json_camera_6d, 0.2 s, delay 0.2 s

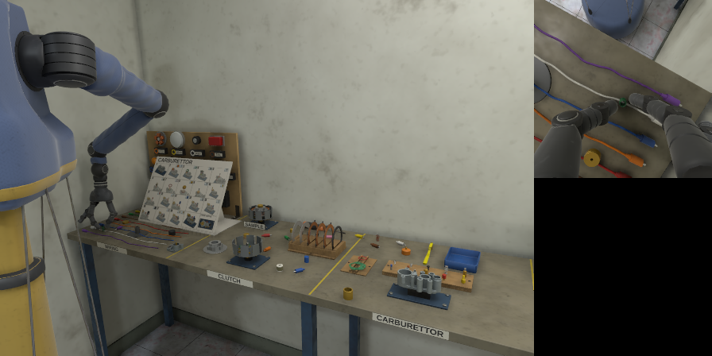R -789 222 1865, 3 100 7, -99 2 12, 70, tips 0 -20 177, 15 19 178, -15 126 155. Base. Camera 632, -4 -97 -22
{"arm": {"position": [-0.789, 0.222, 1.865], "rotation": [-0.119, 0.077, -0.990, -0.992, 0.024, 0.121], "gripper": 0.070, "thumb": [0.000, -0.020, 0.177], "index": [0.015, 0.019, 0.178], "middle": [-0.015, 0.126, 0.155]}, "base": [0.000, 0.000, 0.000]}

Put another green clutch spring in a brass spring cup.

{"arm": {"position": [-0.788, 0.225, 1.866], "rotation": [-0.119, 0.080, -0.990, -0.992, 0.024, 0.121], "gripper": 0.070, "thumb": [0.000, -0.020, 0.177], "index": [0.015, 0.019, 0.178], "middle": [-0.015, 0.126, 0.156]}, "base": [0.000, 0.000, 0.000]}
